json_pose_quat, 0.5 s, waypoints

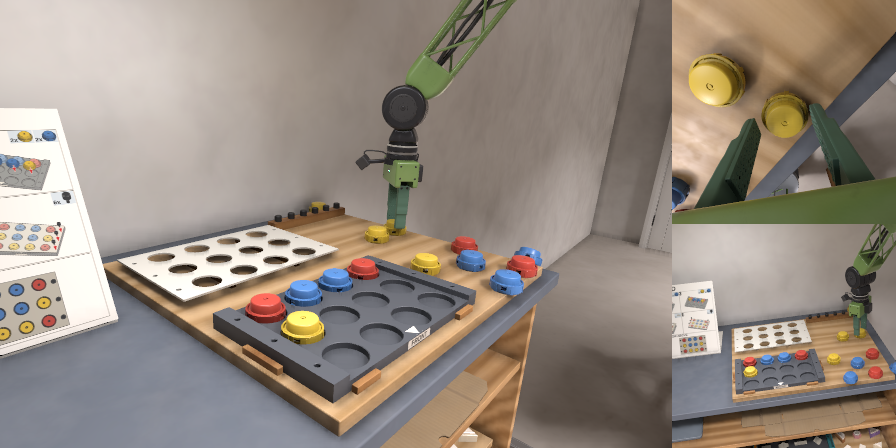R 969 -152 43, 0 0 -100, 22 -97 0, 54. Base. Camera 1021 793 301, 8 -96 -28, -99 -10 5
{"arm": {"position": [0.969, -0.152, 0.043], "rotation": [0.001, -0.994, -0.113, 0.000], "gripper": 0.054}, "base": [0.000, 0.000, 0.000]}

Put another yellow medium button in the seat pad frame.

{"arm": {"position": [0.970, -0.152, 0.038], "gripper": 0.027}, "base": [0.000, 0.000, 0.001]}
